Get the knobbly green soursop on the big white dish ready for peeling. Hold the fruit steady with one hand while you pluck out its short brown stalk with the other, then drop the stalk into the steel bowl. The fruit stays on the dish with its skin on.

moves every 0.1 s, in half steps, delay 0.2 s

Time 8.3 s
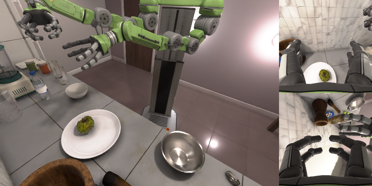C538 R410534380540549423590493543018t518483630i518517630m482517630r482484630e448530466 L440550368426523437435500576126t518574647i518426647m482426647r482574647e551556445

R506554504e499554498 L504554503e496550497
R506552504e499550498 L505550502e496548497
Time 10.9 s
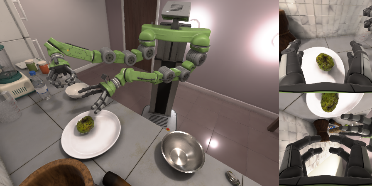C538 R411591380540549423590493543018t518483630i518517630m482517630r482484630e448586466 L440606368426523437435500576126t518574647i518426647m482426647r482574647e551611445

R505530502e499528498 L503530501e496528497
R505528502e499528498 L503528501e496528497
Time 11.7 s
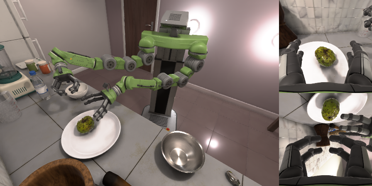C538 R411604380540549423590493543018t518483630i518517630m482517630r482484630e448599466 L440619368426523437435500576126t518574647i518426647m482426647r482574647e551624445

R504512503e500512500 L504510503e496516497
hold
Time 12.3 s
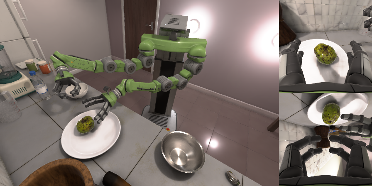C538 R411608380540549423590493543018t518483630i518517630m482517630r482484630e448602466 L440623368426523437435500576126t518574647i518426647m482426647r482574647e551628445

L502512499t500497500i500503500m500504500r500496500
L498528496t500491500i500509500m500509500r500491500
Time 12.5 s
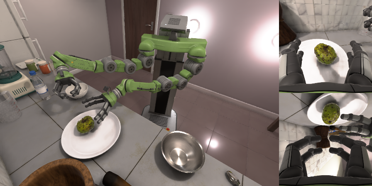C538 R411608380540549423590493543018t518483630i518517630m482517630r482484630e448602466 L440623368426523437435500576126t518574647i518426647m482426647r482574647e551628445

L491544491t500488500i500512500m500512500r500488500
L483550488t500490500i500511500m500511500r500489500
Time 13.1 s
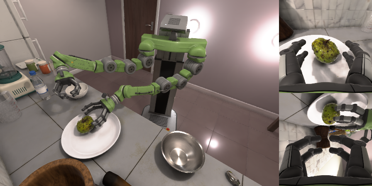C538 R411608380540549423590493543018t518483630i518517630m482517630r482484630e448602466 L435635364426523437435500576100t518559647i518443647m482443647r482557647e547629443

L488518488t500493500i500499500m500511500
R505500502 L495518494t500492500m500499500
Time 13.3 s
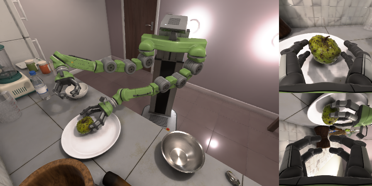C538 R411608380540549423590493543018t518483630i518517630m482517630r482484630e448602466 L432638362426523437435501576092t518556647i518447647m482449647r482553647e545626441

R510504493 L499514498t500492500
R521506483 Lt500502500i500504500m500504500r500496500
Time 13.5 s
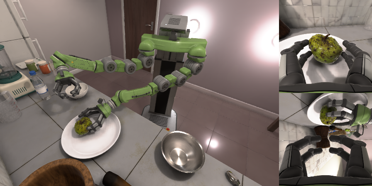C538 R411608380540549423590493543018t518483630i518517630m482517630r482484630e448603466 L431640361426523437435501576087t518551647i518448647m482455647r482557647e544624440

R534510473498500501500 Lt500498500i500516500m500516499r500487501
R540516468 Lt500491500i500525499m500525497r500478500
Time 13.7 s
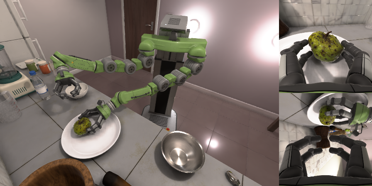C538 R412608379540549423590493543018t518483630i518517630m482517630r482484630e449604465 L430641360426523437435501576087t519548647i518446647m482451647r482557647e543623440

R543520464498502501500 Lt500486499i500526498m500523496r500477500
R541522465 Li500524499m500517497r500477500
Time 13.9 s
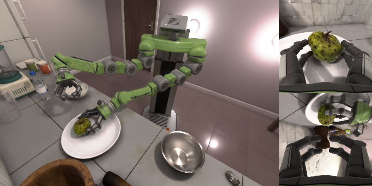C538 R415610375540549422590494543018t518483630i518517630m482517630r482484630e451608463 L431641360426524437435500576085t519550647i518449647m482460647r482554647e544623440

R540526463 Li500523499r500476500
R536528465498500501500
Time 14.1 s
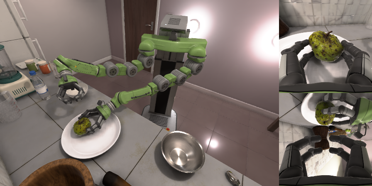C538 R419612371539549422591494542018t518483630i518517630m482517630r482484630e453613461 L431641360426524437435500576082t519548647i518450647m482462646r482554647e544624440

R533532467
R528532471498502501500
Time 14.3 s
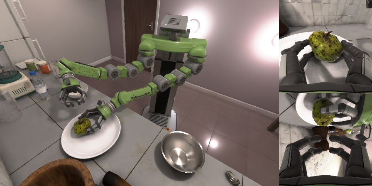C538 R423615367539549422591494542018t518483630i518517630m482517630r482484630e455616459 L431641360426524437435500576082t519548647i518450647m482462646r482553647e543624440

R521526479
R514516489
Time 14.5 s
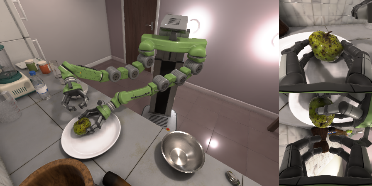C538 R426618364539548422591495542018t518483630i518517630m482517630r482484630e457620458 L431641360426524437435500576082t519548647i518450647m482462647r482553647e543624440

hold
R504500500
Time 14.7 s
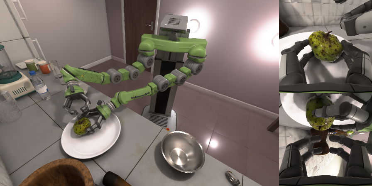C538 R427621362538548421591495541018t518483630i518517630m482517630r482484630e458622457 L430641360426524437435500576082t519548647i518450647m482462647r482553647e543624440

hold
hold
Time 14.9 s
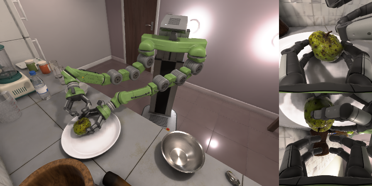C538 R428622361538548421591495541018t518483630i518517630m482517630r482484630e458622457 L430641360426524437435500576082t519548647i518450647m482462647r482553647e543624440

hold
hold
R504496505
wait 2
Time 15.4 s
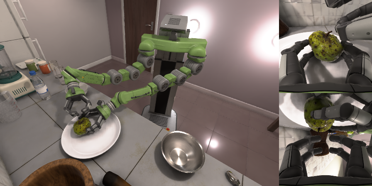C538 R428622361538548421591495541018t518483630i518517630m482517630r482484630e458622457 L430641360426524437435500576082t519548647i518450647m482462647r482553647e543624440

hold
R500502496499500503500
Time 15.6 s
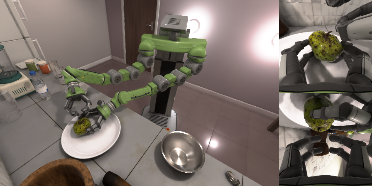C538 R428621361538548421591495541018t518483630i518517630m482517630r482484630e458623457 L430641360426524437435500576082t519548647i518450647m482462647r482553647e543624440

R497508488500500504500
R496514482501502506500
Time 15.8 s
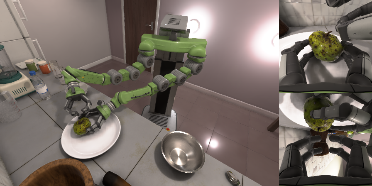C538 R428621361538548421591495541018t518483630i518517630m482517630r482484630e458623457 L430641360426524437435500576082t519548647i518450647m482462647r482553647e543624440

R496514482499502507500
R498518483499502507500
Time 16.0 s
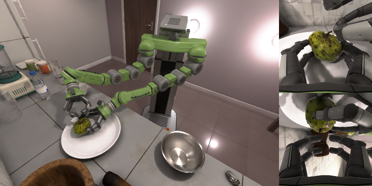C538 R427623359537549421591497541018t518483630i518517630m482517630r482484630e458622456 L430641360426524437435500576082t519548647i518450647m482462647r482553647e543624440

R499518485499502507500
R504514489500502504500 Li501524498m501516497r501477499
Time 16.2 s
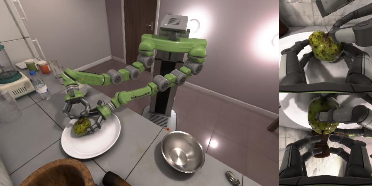C538 R426625357535550421591500540018t518483630i518517630m482517630r482484630e458622455 L430641360426524437435500576082t519548647i518450647m482462647r482553647e543624440

R505508496
hold
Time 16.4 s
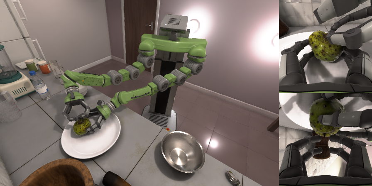C538 R426627356534550420592501540018t518483630i518517630m482517630r482484630e459623454 L430641360426524437435500576082t519548647i518450647m482462647r482553647e543624440

hold
R503498501
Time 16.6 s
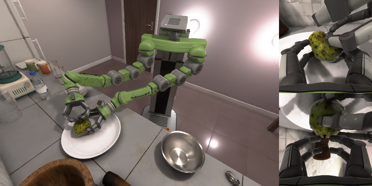C538 R426628355534550420592501540018t518483630i518517630m482517630r482484630e459623454 L430641360426524437435500576082t519548647i518450647m482462647r482553647e543624440

Lt499488500i501524499m501516498r501478500
Rt500503500i500498500m500498500r500503500 Li501524499m501516498r501478500
Rt500505500i500495500m500495500r500505500 Li501523498m501516497r501478499
R501498502t500505500 Li501524499m501517497r501478500
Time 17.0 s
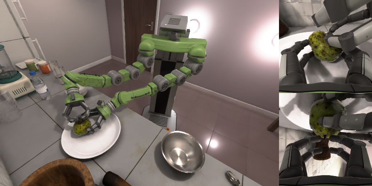C538 R426628355534550420592501540017t518484630i518517630m482517630r482484630e459623454 L430641360426524437435500576082t519548647i518450647m482462647r482553647e543624440

Rt500504500i500495500m500495500r500505500 Li501524499m501517497r501478500
Rt500503500i500495500m500495500r500505500 Li501524498m501517497r501478499
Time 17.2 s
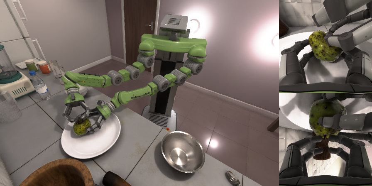C538 R426628355534550420592501540010t518488630i518513630m482513630r482487630e459623454 L430641360426524437435500576082t519548647i518450647m482462647r482553647e543624440

Rt500503500i500495500m500495500r500505500 Li501524498m501517497r501478499
Rt500503500i500495500m500495500r500505500 Li501524498m501517497r501478499
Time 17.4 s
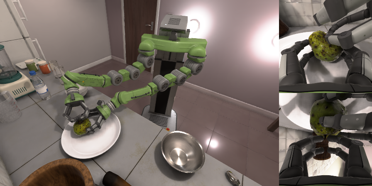C538 R426628355534550420592501540006t518489630i518511630m482511630r482490630e459623454 L430641360426524437435500576082t519548647i518450647m482462647r482553647e543624440

Rt500499500i500495500m500495500r500504500 Li501524499m501517497r501478500
Rt500501499i500496498m500497498r500503498 Li501524499m501517497r501478500
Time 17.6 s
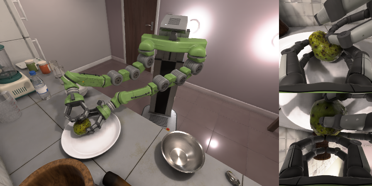C538 R426628355534550420592501540002t518491631i518508631m482508630r482493631e459623454 L430641360426524437435500576082t519548647i518450647m482462647r482553647e543624440

Rt500507495i500489492m500490492r500511492 Li502524499m501517497r502478500
Rt500513491i500483486m500483486r500517486 Li502524498m501517497r502478499
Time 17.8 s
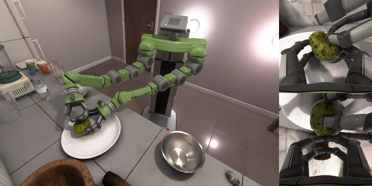C538 R426628355534550420592501540002t518490631i518507631m482507631r482493631e459623454 L430641360426524437435500576082t519548647i518450647m482462647r482553647e543623440

Rt500513491i500482486m500482487r500518487 Li502523498m502517497r502478499
R501496502t500513492i500480486r500519487 Li502523498m502517497r502478499
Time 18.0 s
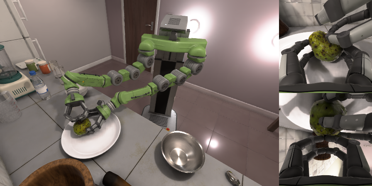C538 R426628355534550420592501540000t518491630i518507630m482506629r482495629e459623454 L430641360426524437435500576082t519548647i518450647m482462647r482553647e543623440

R503494501m500482488 Li502523498m502517497r502478499
Ri500480485 Li502523498m502517497r502478499
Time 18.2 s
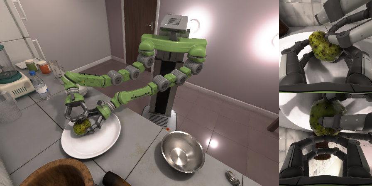C538 R426628355534550420592501540000t518492630i518507630m482505628r482495629e459623454 L430641360426524437435500576082t519548647i518450647m482462647r482553647e543623440

R503494501499500503500 Li502523498m502517497r502478499
Li502524498m502517497r502478499
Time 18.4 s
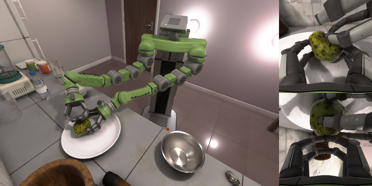C538 R426628355534550420592501540000t518492630i518507631m482506629r482495629e459622454 L430641360426524437435500576082t519548647i518450647m482462647r482553647e543623440

R504494503 Li502523498m502517497r502478499
Li502523498m502517497r502478499
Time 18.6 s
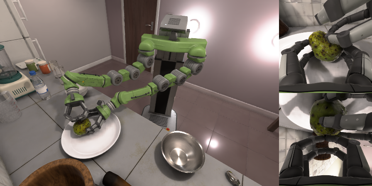C538 R426628355533550420592502540000t518492630i518507631m482506629r482495629e459622454 L430641360426524437435500576082t519548647i518450647m482462647r482553647e543623440

Li502523498m502517497r502478499
R504490500 Li502523498m502517497r502478499
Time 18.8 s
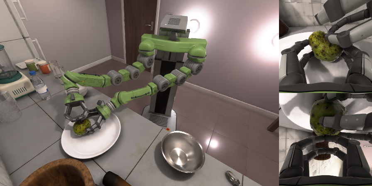C538 R426628355533550420592502540000t518492630i518507631m482506629r482495629e459623454 L430641360426524437435500576082t519548647i518450647m482462647r482553647e543623440

R504486500 Li502524498m502517497r502478499
R506482499 Li502524498m502517497r502478499
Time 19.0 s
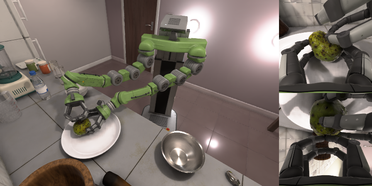C538 R426628355533550420592502540000t518492630i518507631m482506629r482495629e459622454 L430641360426524437435500576082t519548647i518450647m482462647r482553647e543623440

R506480499 Li502524498m502517497r502478499
R506476499 Li502524498m502517497r502478499
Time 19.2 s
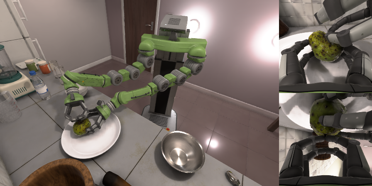C538 R426627355534550420592502540000t518492630i518507631m482506629r482495629e459622454 L430641360426523437435500576082t519548647i518450647m482462647r482553647e543623440

R508472498 Li502524499m502517497r502478500
R507470497 Li502524499m502517497r502478500
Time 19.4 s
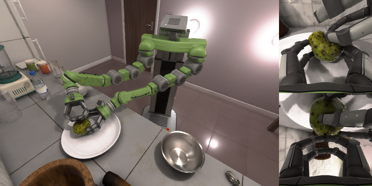C538 R426626354534551420592501540000t518492630i518507631m482506629r482495629e459621454 L430640360426523437435500576082t519548647i518450647m482462647r482553647e544623440

R508478498t500512492i500482487m500480487r500519486 Li502524498m502517497r502478499
R505480497 Li502524498m502517497r502478499
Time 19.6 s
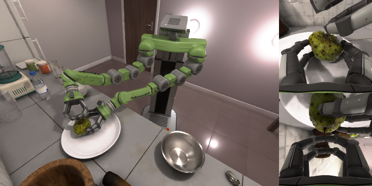C538 R427622354533550420592502540000t518494629i518504629m482506629r482495629e459619453 L431641360426524437435500576082t519548647i518450647m482462647r482553647e544624440

R505478497 Li502524498m502517497r502478499
R505486497r500520486 Lt498488499i502524498m502517497r502478499
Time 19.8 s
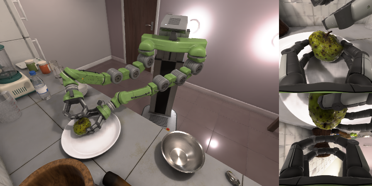C538 R427620353533550420592502540000t518494629i518504629m482505629r482495629e459617453 L431641360426524437435500576082t519548647i518450647m482462647r482553647e543624440

Li502524498m502517497r502478499
Li502524498m502517497r502478499
